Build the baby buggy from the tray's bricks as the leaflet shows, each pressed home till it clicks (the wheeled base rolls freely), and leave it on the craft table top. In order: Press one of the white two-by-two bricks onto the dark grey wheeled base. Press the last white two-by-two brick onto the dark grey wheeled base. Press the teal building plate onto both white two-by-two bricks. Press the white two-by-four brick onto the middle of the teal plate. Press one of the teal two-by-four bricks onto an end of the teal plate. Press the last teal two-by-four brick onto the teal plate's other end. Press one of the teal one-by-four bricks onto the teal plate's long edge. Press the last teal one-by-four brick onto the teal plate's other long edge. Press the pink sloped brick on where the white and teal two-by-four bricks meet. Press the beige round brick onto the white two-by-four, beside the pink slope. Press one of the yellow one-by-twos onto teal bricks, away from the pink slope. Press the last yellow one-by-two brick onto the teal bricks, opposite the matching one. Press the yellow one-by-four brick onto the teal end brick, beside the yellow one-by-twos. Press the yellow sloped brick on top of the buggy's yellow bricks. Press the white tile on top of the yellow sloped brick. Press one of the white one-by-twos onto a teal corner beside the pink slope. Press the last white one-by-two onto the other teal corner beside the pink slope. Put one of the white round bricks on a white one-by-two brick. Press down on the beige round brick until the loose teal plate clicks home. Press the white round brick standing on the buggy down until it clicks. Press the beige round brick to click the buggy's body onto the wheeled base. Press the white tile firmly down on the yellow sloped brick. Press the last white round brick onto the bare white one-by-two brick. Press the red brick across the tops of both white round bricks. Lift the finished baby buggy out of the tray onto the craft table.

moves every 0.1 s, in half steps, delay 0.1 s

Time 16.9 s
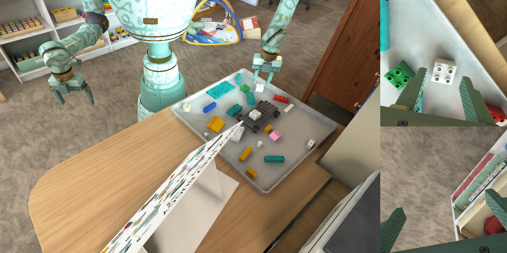C548 R387660425500600501600500498110e403607495 L580657456500600500597500477046e599548500

L500532500
L500524500
L500514500e494520508
L500506500500500500473
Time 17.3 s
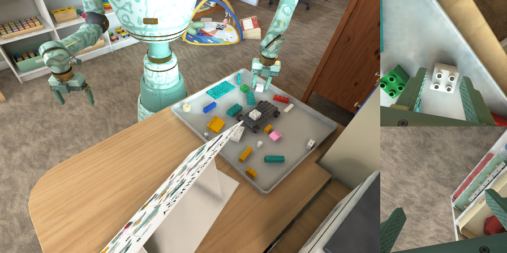C548 R387660425500600501600500498110e403607495 L580663456500600500598500478046e598554501

hold
hold
hold
L500496500
